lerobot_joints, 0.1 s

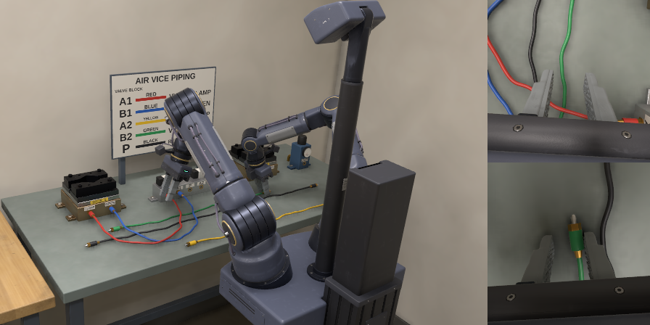R joints 19 56 38 87 -74 78 139, 531 -240 15, -1 -34 -94, -100 3 0, 32. L joints -7 46 12 85 -50 73 130, 527 175 88, 1 36 -93, 100 -3 -1, 32. Torso joints 528. Base. Camera -858 959 861, 73 -57 -38, -59 -80 7
{"right_j1.pos": 19.4, "right_j2.pos": 56.3, "right_j3.pos": 38.1, "right_j4.pos": 86.7, "right_j5.pos": -74.2, "right_j6.pos": 78.5, "right_j7.pos": 139.0, "right_grip.pos": 29, "left_j1.pos": -7.5, "left_j2.pos": 45.8, "left_j3.pos": 12.0, "left_j4.pos": 84.7, "left_j5.pos": -50.4, "left_j6.pos": 73.3, "left_j7.pos": 130.3, "left_grip.pos": 30, "t1.pos": 527.7, "forward.pos": 0.0, "left.pos": 0.0, "turn_left.pos": 0.0}

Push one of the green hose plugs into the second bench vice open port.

{"right_j1.pos": 19.4, "right_j2.pos": 56.4, "right_j3.pos": 38.0, "right_j4.pos": 86.6, "right_j5.pos": -74.2, "right_j6.pos": 78.4, "right_j7.pos": 138.9, "right_grip.pos": 2, "left_j1.pos": -7.5, "left_j2.pos": 45.8, "left_j3.pos": 12.0, "left_j4.pos": 84.6, "left_j5.pos": -50.4, "left_j6.pos": 73.3, "left_j7.pos": 130.3, "left_grip.pos": 30, "t1.pos": 527.5, "forward.pos": 0.0, "left.pos": 0.0, "turn_left.pos": 0.0}
